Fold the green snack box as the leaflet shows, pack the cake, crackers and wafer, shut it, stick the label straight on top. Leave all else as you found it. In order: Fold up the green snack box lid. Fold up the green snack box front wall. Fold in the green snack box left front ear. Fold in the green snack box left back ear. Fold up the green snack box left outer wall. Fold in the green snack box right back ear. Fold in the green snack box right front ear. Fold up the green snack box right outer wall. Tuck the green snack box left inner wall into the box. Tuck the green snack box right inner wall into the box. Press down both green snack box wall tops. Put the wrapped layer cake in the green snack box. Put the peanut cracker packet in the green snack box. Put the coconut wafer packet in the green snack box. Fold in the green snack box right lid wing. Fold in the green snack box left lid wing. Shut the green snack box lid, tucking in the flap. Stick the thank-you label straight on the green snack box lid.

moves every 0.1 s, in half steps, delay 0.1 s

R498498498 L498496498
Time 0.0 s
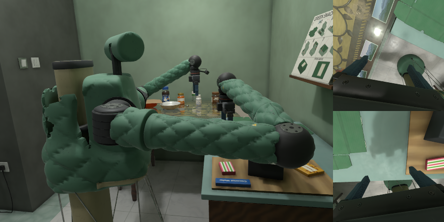C513 R568584512500600500498500400110e574557389 L550562643500600500498500400110e451562697

B499502499
B495507498
B489514496
B484521493
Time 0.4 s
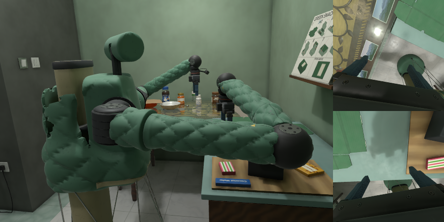C513 R567584513500600500497500400110e573557390 L550562644499600500497500400110e451562698

L493498503 B480528491
B475534489
B472539487
B468545485
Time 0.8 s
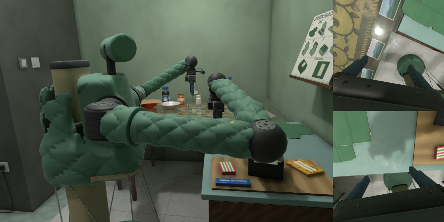C513 R558584523500600500494500400110e562557399 L544563654500600500494500400110e447563710

B465548485
B463552483
B463552483
B461554483
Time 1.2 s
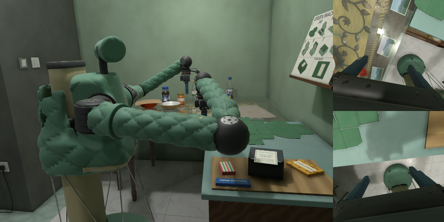C513 R544584538500600500489500401110e543557414 L537562671500600500489500401110e443563730

B461554483
B462552483
R498498498 B463551484
B466547485
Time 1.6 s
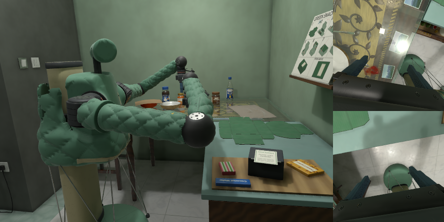C513 R528584559500600500484500401110e517557436 L528562691500600500484500401110e438562758

B468544486
B473537488
B476533489
B480527491
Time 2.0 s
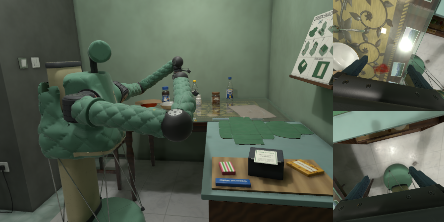C513 R519584571500600500480500402110e505557447 L524563703500600500480500402110e437562772

B485520494
B491512496
B496506498
hold
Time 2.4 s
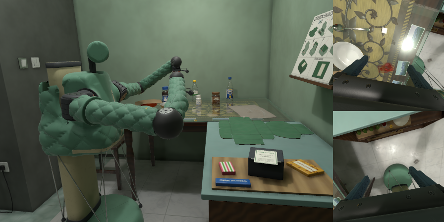C513 R515584577500600500479500402110e497557455 L522563709500600500479500402110e436562781

hold
hold
hold
hold
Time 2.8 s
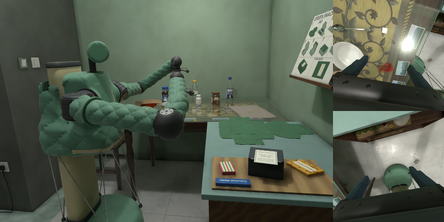C513 R515584577500600500479500402110e497557456 L522562709500600500479500402110e436562782

R498498502502502502500
R497500505507506507500e500504500
R493502513512512513500e498500498
R492500521515516517500e500498500
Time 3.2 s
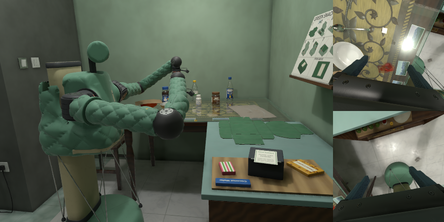C513 R515584578496600503475502403110e497557456 L522562709500600500479500402110e436562782

R492498529520520524500e498498498
R493494535524528531500e497500495
R496488540527534536500e495500493
R499482545529540540500e495502493
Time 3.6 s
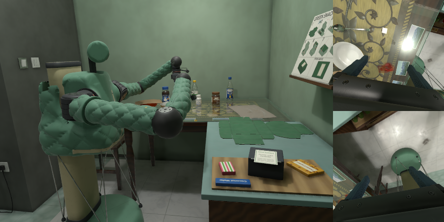C513 R513584586478595521457510410110e496555454 L522563709500600500479500402110e436562782

R509468547530546545500e494492491
R523460549532552551500e492496488
R537448548532556555500e494498491
R554440546531560559500e494500491
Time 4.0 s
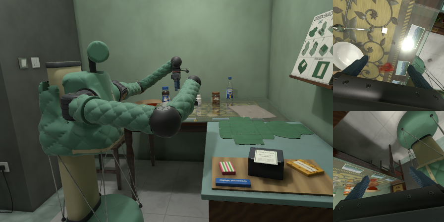C513 R518575598459572556421503438110e494553451 L522563709500600500479500402110e436562782

R574432537532564562500e492498490 Le502492500
R594430527532566564500e492498488 Le502494500
R612430512532568566500e492500490 Le504496499
R625434499529566567500e494500491
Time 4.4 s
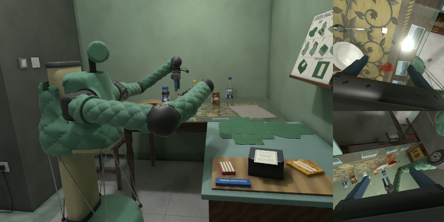C513 R535563604465542584407475474110e492551449 L522563709500600500479500402110e435562782

R638440483529564567500e495498493
R641450469528562563500e495502493
R640456455527558559500e496502491
R632472445525554556500e497504493
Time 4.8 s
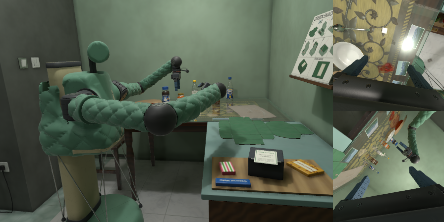C513 R565551600496512599425434505110e490549446 L522562709500600500479500402110e436562782

R620480441525548550500e497502495 Le502490500
R606486442522542543500e498502498 Le504492501
R589494443519536537500e500506500
R570496449514530529500 Le509496498
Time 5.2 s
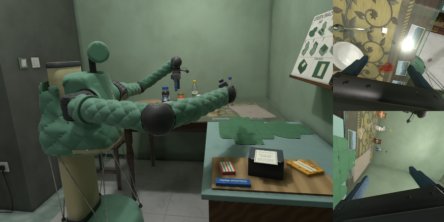C513 R591548588527500596458410512110e488548444 L522563709500600500479500402110e435562782

R551496459510524520500
R529500475507514514500
R513496488
hold
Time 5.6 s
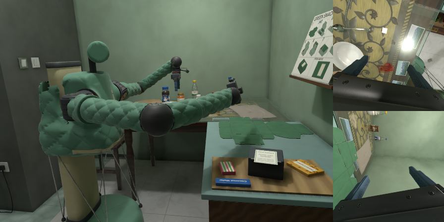C513 R601548580540498591473404510110e487548443 L522562709500600500479500402110e435562782

R496496497500502500500
hold
hold
R500498500
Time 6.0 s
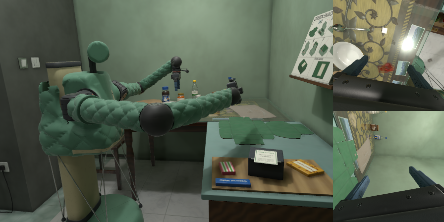C513 R601548580541498591473404510110e487548442 L522562709500600500479500402110e435562782

R509496498504504503500
R522494494506508509500
R538492491511514518500
R553490488515520526500
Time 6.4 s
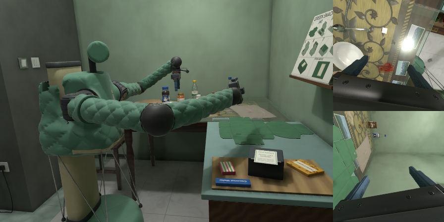C513 R607547580547497588481402507110e488548444 L522562709500600500479500402110e435562782

R567492481518528532500
R579494475523532537500
R588498471528538544500
R593508462531542549500
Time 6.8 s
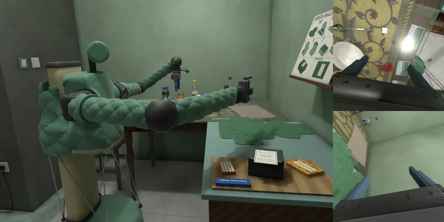C513 R621547576563499577505400494110e491547448 L522562709500600500479500402110e435562782

R595514456534546552500
R592522447538552557500e533488550
R584530446541554559500e534488554
R573540443543556560500e534488556
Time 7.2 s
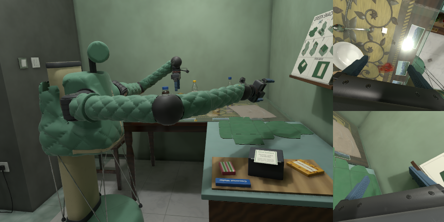C513 R644552565586515549539419456110e498542458 L522563709500600500479500402110e436563782

R559548442543560560500e533490558
R541550447541560557500e533486560
R524552452538560555500e532486562
R510548459536558552500e528484561
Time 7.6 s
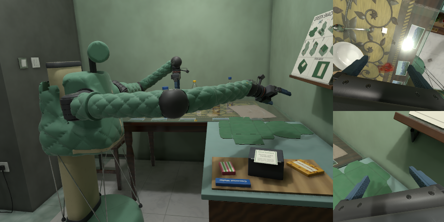C513 R654563555589539522540452422110e502540465 L522562709500600500479500402110e435562782

R497548467535558550500e528484563
R485544473529554547500e527490560
R475536481526550542500e527492559
R470528486521544537500e524494554
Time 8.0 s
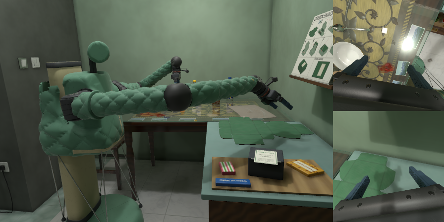C513 R654573548574567500513486402110e507535475 L522562709500600500479500402110e436562782

R469524492518540534500e518498551
R470518496514534529500e519500549
R474510497510526522500e516500542
R478504500507520516500e513502535
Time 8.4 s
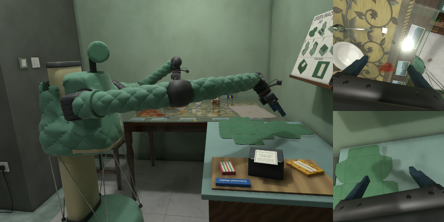C513 R648579546555583492487499401110e509533482 L522562709500600500479500402110e436562782

R484502501504514511500e510504531
Re509508524
hold
hold
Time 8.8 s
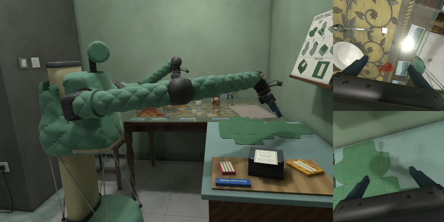C513 R645580547549587489479500402110e510532485 L522562709500600500479500402110e436562782

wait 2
R496496499
hold
L498496498
L500496498
hold
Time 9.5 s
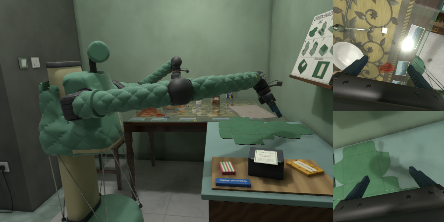C513 R645580547549587489479500402110e510532485 L522562709500600500479500402110e436562782

L502498498498498500500
L504498499
L506498499498500498500
L508496500496500497500e509502498
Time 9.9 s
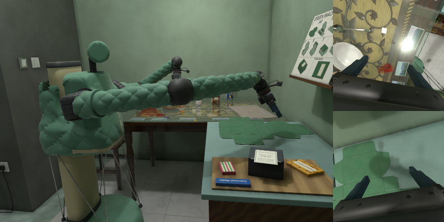C513 R645580547549587489479500402110e510532485 L524563709500600499479499402110e436562782

L508496500496498497500e509504498
L510498500e511498498
L512498500496498499500e511498498
L514498501494496499500e506498499
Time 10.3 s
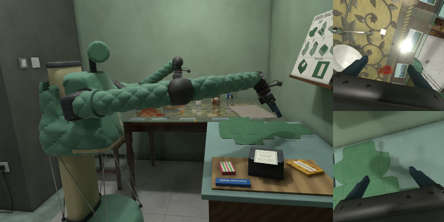C513 R645580547549587489479500402110e510532485 L526563710501600497480497402110e437563781

L514498501496496497500e506498499
L515500499496498497500e511498498
L518498500495498497500e511498498
L520498500495496497500e511498498
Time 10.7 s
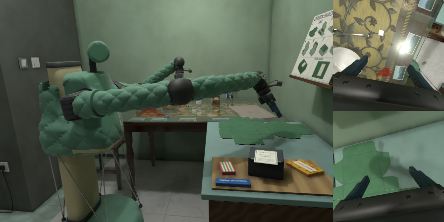C513 R645580547549587489479500402110e510532485 L530564710503600493482494402110e438564781

L520498502495496497500e513498497
L520498502495496497500e511500498
L524498501495496497500e515500497
L524498501495496495500e511496498
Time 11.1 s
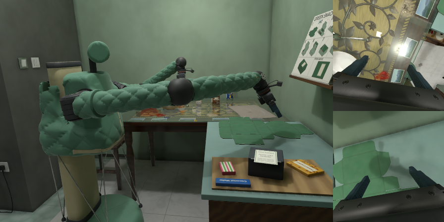C513 R645580547549587489479500402110e510532485 L536564711505599488486489402110e441566780

L524498501495496495500e511496498
L526498501495496497500e515496497
L528498502495496497500e513496498
L528498502495496495500e515496497
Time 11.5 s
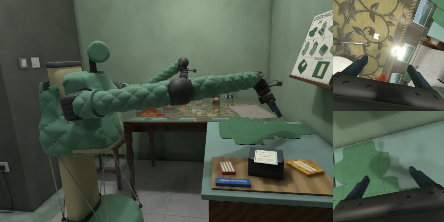C513 R645580547549587489479500402110e510532485 L542564711508599485488486402110e442566780

L528498504495494495500e517496495
L530498504493494496500e517494495
L530498502493496494500e511492498
L530498502495496495500e515490497
